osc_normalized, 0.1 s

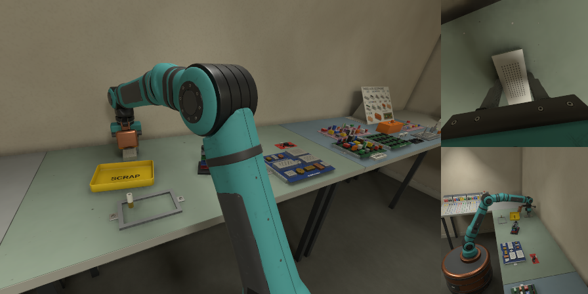R 896 35 20, 0 0 -100, -27 -96 0, 52. Base. Camera 80 245 436, 67 -60 -44, -64 -77 8

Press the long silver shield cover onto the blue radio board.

[-0.021, -0.022, 0.089, -0.002, 0.004, -0.014, 0.24, 0.000, 0.000, 0.000]
